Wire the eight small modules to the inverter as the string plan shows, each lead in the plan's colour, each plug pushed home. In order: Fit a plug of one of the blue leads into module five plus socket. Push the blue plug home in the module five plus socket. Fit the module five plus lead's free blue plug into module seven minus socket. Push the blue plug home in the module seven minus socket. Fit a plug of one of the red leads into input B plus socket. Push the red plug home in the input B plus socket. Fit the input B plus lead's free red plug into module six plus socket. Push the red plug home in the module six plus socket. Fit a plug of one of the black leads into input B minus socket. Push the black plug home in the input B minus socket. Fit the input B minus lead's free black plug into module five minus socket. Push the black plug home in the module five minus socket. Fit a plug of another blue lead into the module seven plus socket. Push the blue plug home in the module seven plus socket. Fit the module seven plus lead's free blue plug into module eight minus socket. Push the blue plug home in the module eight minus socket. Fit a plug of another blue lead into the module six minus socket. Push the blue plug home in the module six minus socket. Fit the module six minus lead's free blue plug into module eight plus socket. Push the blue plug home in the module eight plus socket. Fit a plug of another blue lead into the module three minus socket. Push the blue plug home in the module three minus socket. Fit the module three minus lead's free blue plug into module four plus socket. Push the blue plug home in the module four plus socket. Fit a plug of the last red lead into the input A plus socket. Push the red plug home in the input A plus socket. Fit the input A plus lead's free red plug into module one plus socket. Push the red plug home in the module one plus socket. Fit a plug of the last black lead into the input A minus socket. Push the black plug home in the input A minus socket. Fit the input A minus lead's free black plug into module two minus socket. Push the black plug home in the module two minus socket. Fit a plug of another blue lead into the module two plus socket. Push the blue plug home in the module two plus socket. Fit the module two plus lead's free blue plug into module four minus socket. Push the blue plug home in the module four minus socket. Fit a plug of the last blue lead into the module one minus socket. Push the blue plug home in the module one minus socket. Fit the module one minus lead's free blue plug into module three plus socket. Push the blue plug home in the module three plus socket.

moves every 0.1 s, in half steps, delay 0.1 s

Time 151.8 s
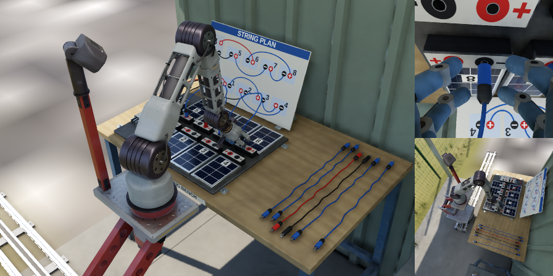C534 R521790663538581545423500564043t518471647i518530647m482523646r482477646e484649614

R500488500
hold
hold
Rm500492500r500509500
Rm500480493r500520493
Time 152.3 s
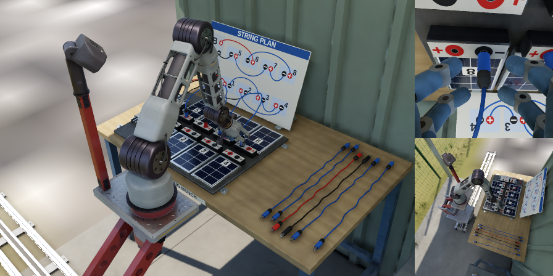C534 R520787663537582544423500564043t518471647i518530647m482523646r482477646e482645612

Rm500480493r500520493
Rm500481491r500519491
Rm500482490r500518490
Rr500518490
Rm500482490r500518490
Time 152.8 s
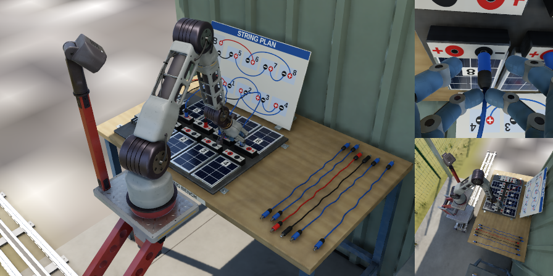C534 R520787663537582544423500564043t518471647i518530647m482508642r482492642e482645612

Rm500482490r500518490
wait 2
R501508503
R501516503
R502524501m500482490r500518490
R501532498m500482490r500518490
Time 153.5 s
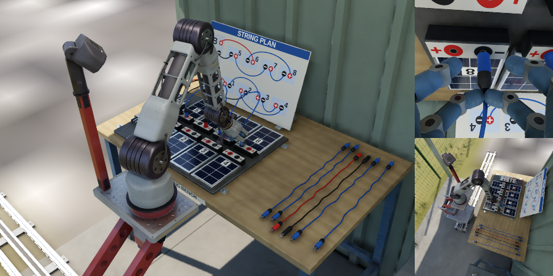C534 R521788664537581545423500564043t518471647i518530647m482507641r482493641e483646612

R501536498m500482490r500518490
R498532499r500518490
R498532499
R497528497
R496514494
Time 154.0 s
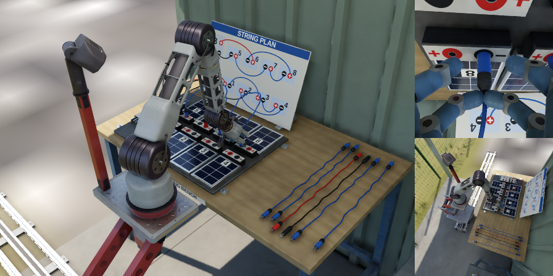C534 R521790664539580546423500564043t518471647i518530647m482506638r482492639e484648614

R496498494
R495496496
Rm500483491
Rm500483490
hold
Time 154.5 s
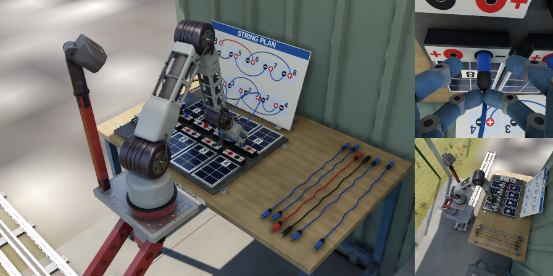C534 R521789663537582544423500564043t518471647i518530647m482506640r482492641e483647613

hold
hold
Rm500513502r500485506
Rm500511501
R500500500m500510499
Rm500515502
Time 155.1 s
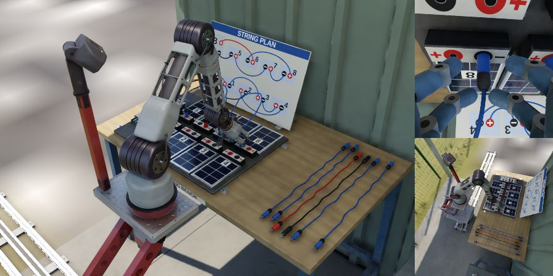C534 R520789663537582544423500564043t518471647i518530647m482514641r482482645e483647613

Rm500510504
Rm500504504
Rm500500504
hold
hold
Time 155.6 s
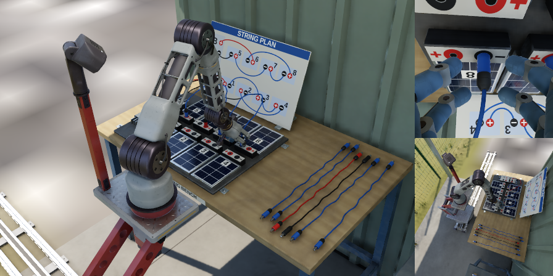C534 R521789663537582544423500564043t518471647i518530647m482523645r482477646e483647613

hold
hold
R490484487
R479464472499500502500
R474448459497498503500
R475444451491498505500
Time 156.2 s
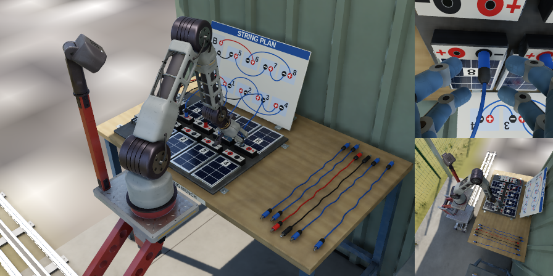C534 R518785660536582544423500564043t518471647i518530647m482523646r482477646e481643610

R477434434485496511500
R481426419478496517500
R492430404475496520500
R502442395469500522500
R522464388464504524500
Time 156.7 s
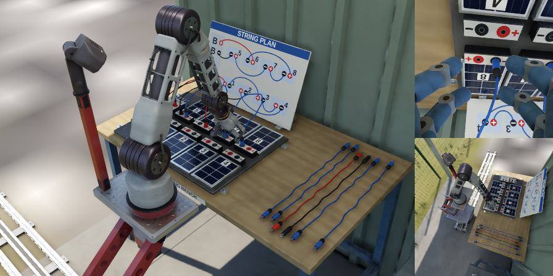C534 R513768640525592531421500561043t518471647i518530647m482523646r482477646e473626590

R540484391463508528500
R559508397459510531500
R571526406457510532500
R577540412455508536500
R578544415455508536500
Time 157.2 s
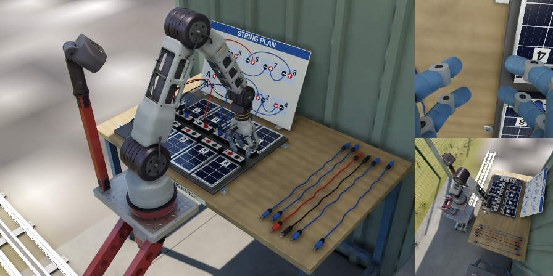C534 R525768613500600498425502566043t518471647i518530647m482523646r482477646e480625580

R582546417456508538500
R582546417456508538500
R579548418458506539500
R573552422459506537500
R562560432462504536500
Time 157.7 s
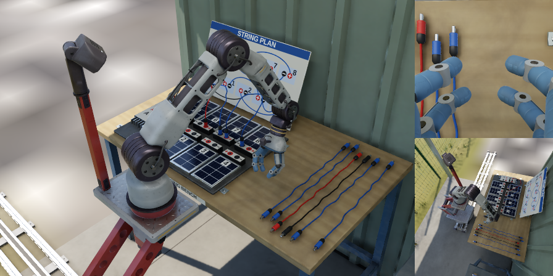C534 R543779591466587464429501570043t518471647i518530647m482523646r482477646e510647585

R544568445464502535500
R524564462470500531500
R512558477477498525500
R503542488482498517500
R499530493488498513500
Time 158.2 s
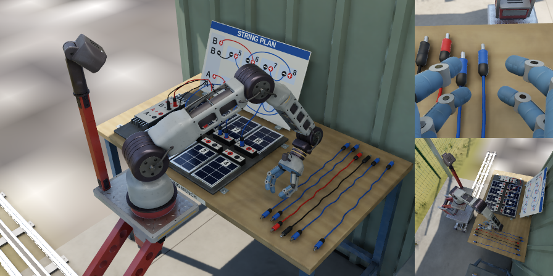C534 R551794580445562444429500570043t518471647i518530647m482523646r482477646e530680588

R499514497493498506500
R500506500
hold
hold
R487506488500500494500
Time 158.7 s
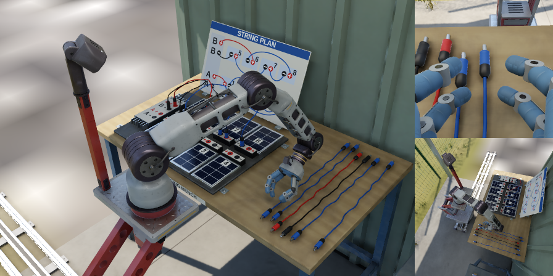C534 R551797579443557441428500570043t518471647i518530647m482523646r482477646e532687590

R474514479500498489500
R461520469500498483500
R459524468501498481500
R465522470501500481500
R474522479503500486500
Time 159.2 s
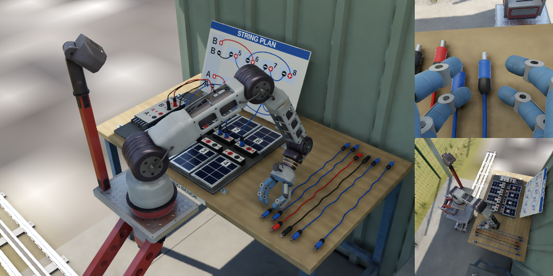C534 R543801573451564441428509569043t518471647i518530647m482523646r482477646e530681589

R485516490502500496500
R492510499501500507500
R498508510501502513500
R499504513501502518500
R499504513499500519500
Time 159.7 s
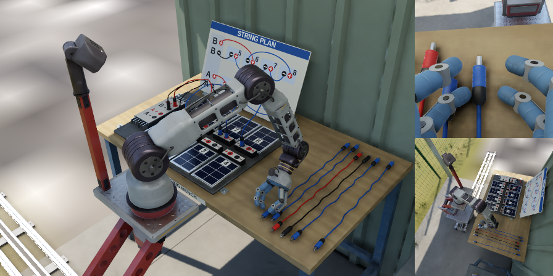C534 R540804572449564442429507570043t518471647i518530647m482523646r482477646e530681588

R499504508497500518500
R500504506497500512500
R501502503r500499501
hold
hold
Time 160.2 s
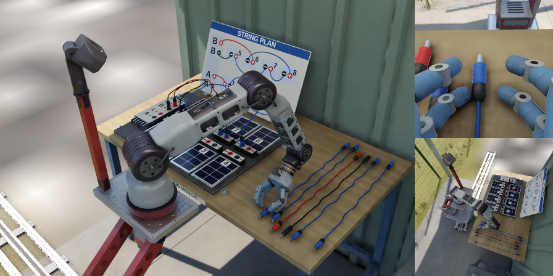C534 R540805574443557441428500570043t518471647i518530647m482523646r482477647e532687590

hold
Rm500487500r500499500
Rm500480493
Rm500480493r500509500
Rm500481491r500516497
Rm500482489
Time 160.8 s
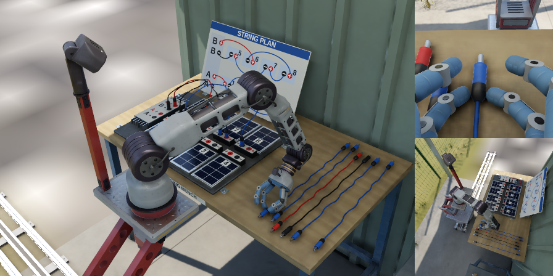C534 R540805574443557441428500570043t518471647i518530647m482507642r482477647e532687589

Rm500482489
hold
Rm500485491
hold
hold
R494498504
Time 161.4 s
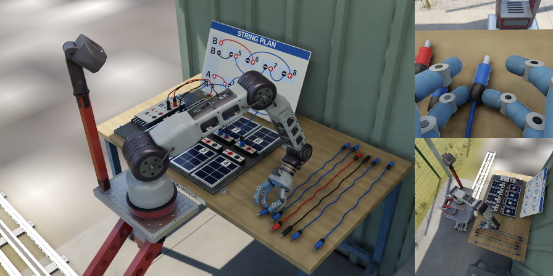C534 R540805574443557441428500570043t518471647i518530647m482505641r482477649e532687590

R490498509
R488498513
R489500511
hold
hold
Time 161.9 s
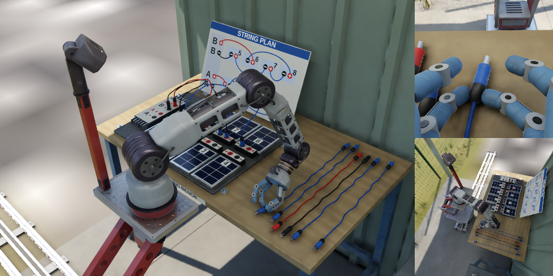C534 R538805576443557441428500570043t518471647i518530647m482504640r482477649e531686591

R500500500
hold
Rm500508503r500500497
Rm500514503r500496497
Rr500494497
Rm500513501r500497497
Rm500512502r500501500
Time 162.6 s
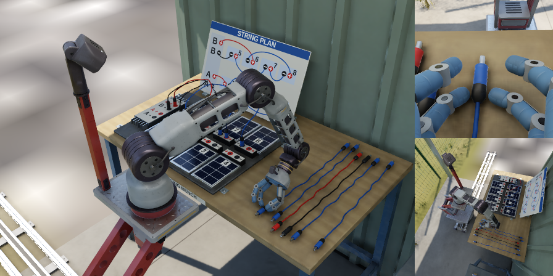C534 R538805576443557441428500570043t518471647i518530647m482515643r482475646e531686591

Rm500507503r500504501
Rm500503503
Rm500499502
hold
hold
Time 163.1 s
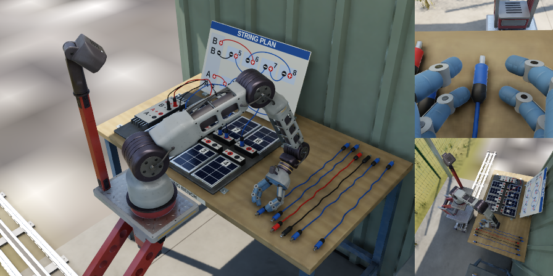C534 R538805576443557441428500570043t518471647i518530647m482524647r482477646e531686591

R504500495
R506500491
R505500493
hold
hold
hold
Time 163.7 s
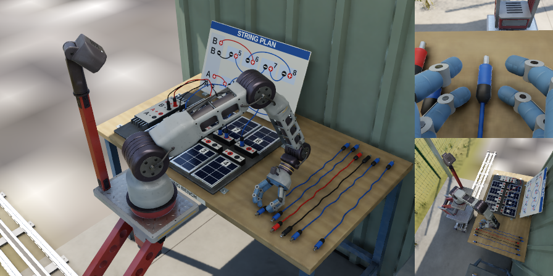C534 R538805575443557441428500570043t518471647i518530647m482523647r482477646e531686590

Rm500487499r500513499
Rm500480493r500520493
Rm500480493r500520493
Rm500481491r500519491
Rm500481491r500519491
hold
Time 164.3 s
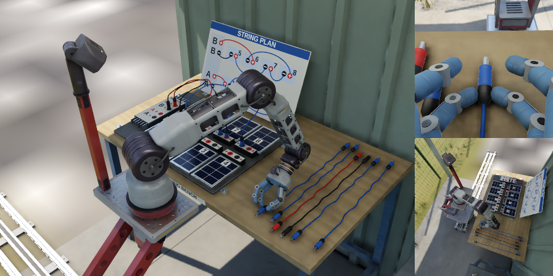C534 R538805575443557441428500570043t518471647i518530647m482514645r482486645e531686590

hold
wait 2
R498474499
R496444498
R486412498503496503500
R473394498503492508500
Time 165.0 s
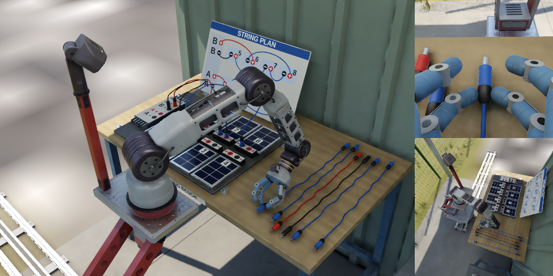C534 R538799575443558441428500570043t518471647i518530647m482514645r482486644e530682590

R464380498504488510500
R460376499506488511500
R458374498506488511500
R458374496506488507500
R458376498507486505500
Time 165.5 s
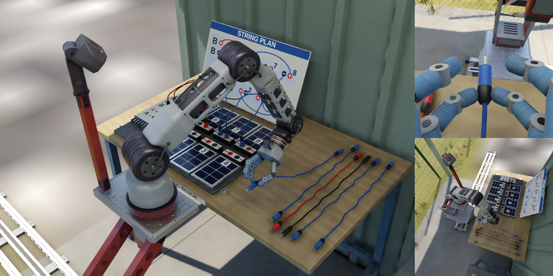C534 R529769574445557439422491562043t518471647i518530647m482514645r482486644e516656587

R457376500509486504500
R455378503510486502500
R455376505512484498500
R455376510515480495500
R455378514516478492500
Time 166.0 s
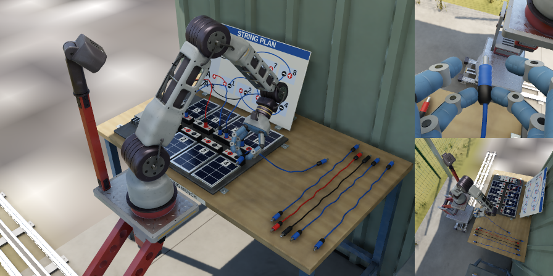C534 R518738574452562437415485550043t518471647i518530647m482514645r482486644e492631578

R455380521517476490500
R457380526520476489500
R473382534523476486500
R492386540524478484500
R517394544522484483500
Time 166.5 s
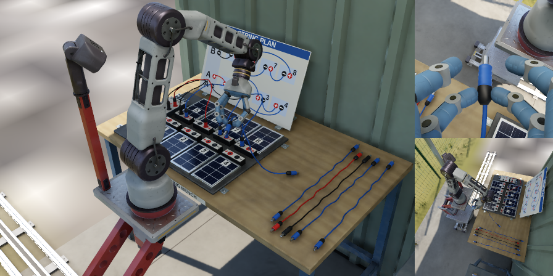C534 R509707580473576441405488528043t518471647i518530647m482514645r482486644e461615563

R532402543521488485500
R538406544521488485500
R531404541520488482500
R505408530519494475500
R475418520518498466500
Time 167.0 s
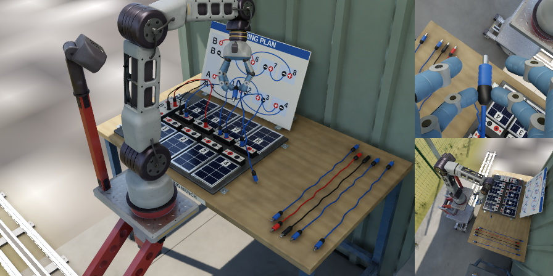C534 R516681592492589455401499514043t518471647i518530647m482514645r482486644e451612556

R439436506520500461500
R416456498520502461500
R406480503519498464500
R407504521517492470500
R418534547512488477500
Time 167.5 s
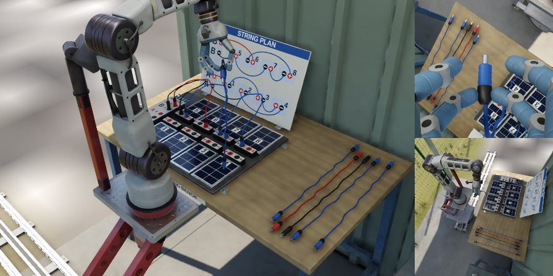C534 R501666595522593471405528515043t518471647i518530647m482514645r482486644e432612536

R430558566508490480500
R447576582505496483500
R458584587504502484500
R469590593504506484500
R472592590507508483500
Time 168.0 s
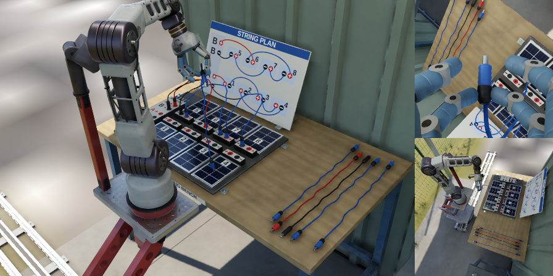C534 R485681611541588478411545512043t518471647i518530647m482514645r482486644e437612534

R474592591509510484500
R474592591510510485500
R474592591513512484500
R475594589517512485500
R474594591521514487500
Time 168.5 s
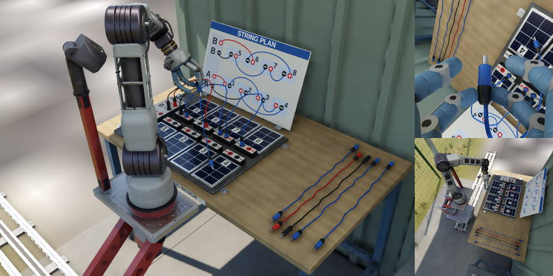C534 R478704634553583480421556524043t518471647i518530647m482514645r482486644e441612561

R475592589522514489500
R475592589525514491500
R475592589527514492500
R475592589529516492500
R476592590532518496500
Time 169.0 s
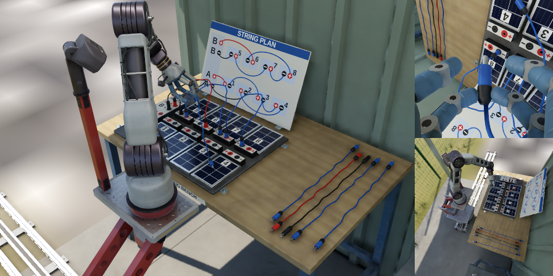C534 R471729657559580488431558544043t518471647i518530647m482514645r482486644e438621590

R480592591533518498500
R484590593534518501500
R490590593536522502500
R496586595539524505500
R503588598541524506500
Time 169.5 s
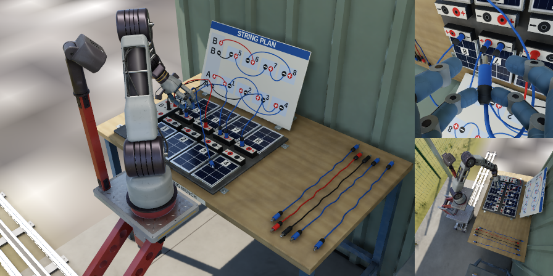C534 R466752681559580499443543570043t518471647i518530647m482514645r482486644e435636614

R510584597540526508500
R515580595539526510500
R520574588537526509500
R520568568529520508500
R518562546519512506500
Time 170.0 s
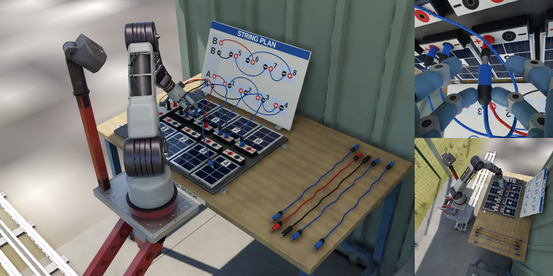C534 R468774705556582513460513591043t518471647i518530647m482514645r482486644e436654632

R515548526
R511538511504502502500
R505520504502500501500
hold
R502498501
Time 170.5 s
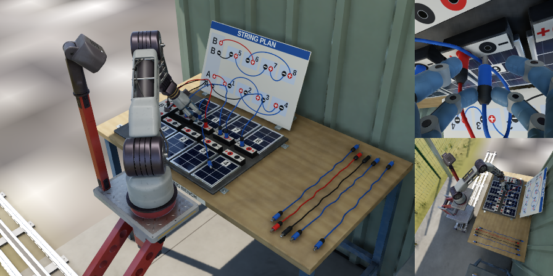C534 R471786712554582516466504594043t518471647i518530647m482514645r482486644e438664638

hold
hold
hold
R496508500
R491516501503500499500
R492516499
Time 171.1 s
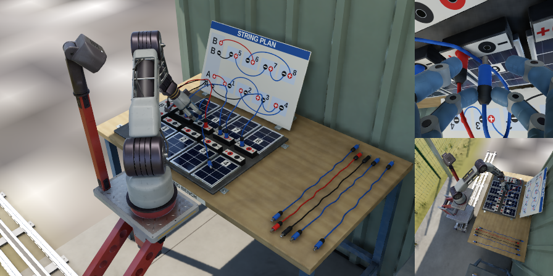C534 R471787712554582517466504594043t518471647i518530647m482514645r482486644e438664638

R496510498
R500508500
R500510500
R500508500
R500506500
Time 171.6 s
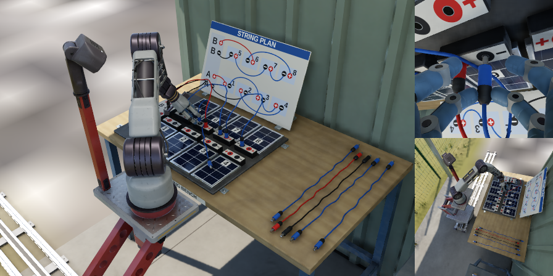C534 R470790712555582517466503594043t518471647i518530647m482514645r482486644e438666639

hold
R500504500
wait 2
R500508500
R500510500
hold
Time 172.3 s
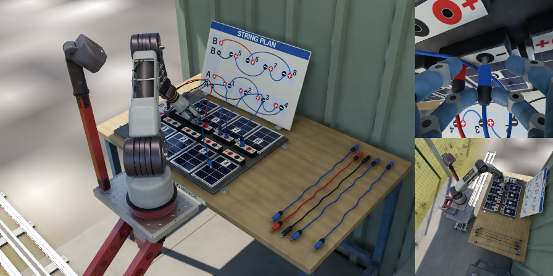C534 R470790712555582518466503594043t518471647i518530647m482514645r482486644e437667640

hold
R501500498
R501494498
R503494499499500502500
R502496501
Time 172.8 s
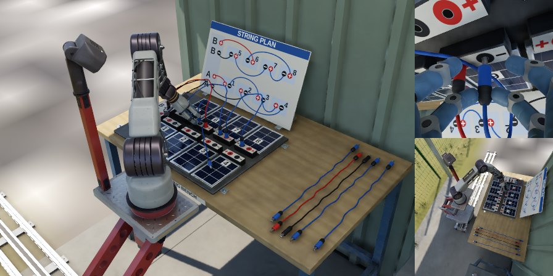C534 R470790712555582518466503594043t518471647i518530647m482515645r482487644e437666639

hold
hold
hold
R502500501503500499500
hold
R502502501
